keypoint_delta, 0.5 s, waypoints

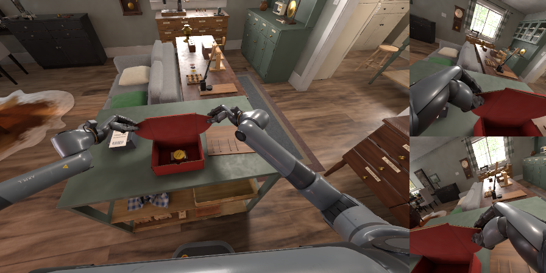R 20 469 496, -82 57 4, 4 -1 100, 1, tips 17 36 123, 24 53 124, 6 54 125, -13 57 121. L -296 462 441, 77 57 30, 36 0 -93, 0, tips 17 -37 124, 24 -53 125, 6 -55 125, -13 -57 121. Base. Head -4 50. Camera 650, 0 77 64, 100 0 0

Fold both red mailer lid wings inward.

R500500483500501523503501514t502516494i500495497m500494498r500497499 L508501484497499514489499520t502482494i499511495m500504497r500502499 B500500500
